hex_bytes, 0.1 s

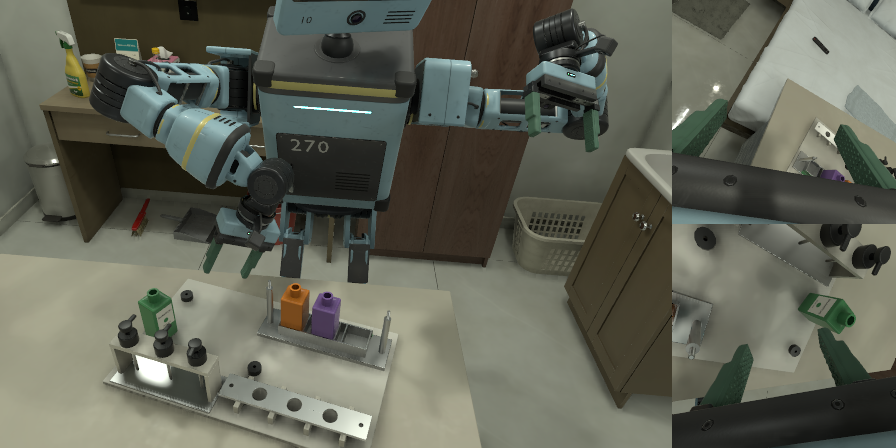R -174 619 700, -41 90 -12, -84 -43 -35, 67. L 409 326 745, -5 61 -79, -96 -25 -13, 110. Base. Camera 807, 4 58 81, 100 -6 0

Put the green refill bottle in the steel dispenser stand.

7D28ED8A782B8A5A225C4800800800800800800000800800800
